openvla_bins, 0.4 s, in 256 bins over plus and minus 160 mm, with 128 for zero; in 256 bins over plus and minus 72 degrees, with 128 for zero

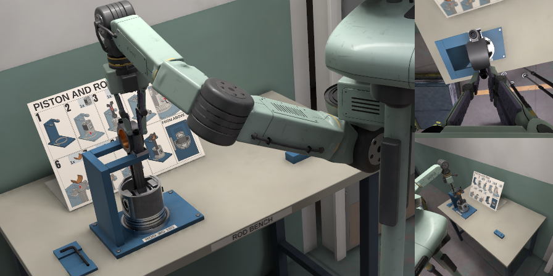R -161 -29 1494, 11 88 47, 94 -24 23, 18. Base. Camera 1711, -11 -88 -47

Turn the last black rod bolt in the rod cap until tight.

127 128 128 134 173 152 0 128 128 128
